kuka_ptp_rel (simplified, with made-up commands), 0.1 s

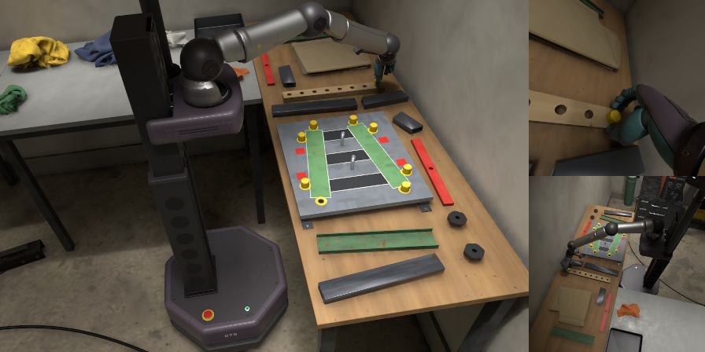R joints -22 88 -7 31 -131 -44 105, 711 338 885, 0 0 -100, 38 92 0, 37, tips 15 21 124, 24 73 125, 6 73 125, -10 40 66, -22 39 59. Torso joints 829. Base. Camera 104 -1042 1804, 7 71 -70, 99 -15 -6

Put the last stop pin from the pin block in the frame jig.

GRIP(15.8)
SET_thumb({thumb_x 0.0, thumb_y 3.0, thumb_z 0.0})
SET_index({index_x 0.0, index_y -3.4, index_z 0.0})
SET_middle({middle_x 0.0, middle_y -3.0, middle_z 0.0})
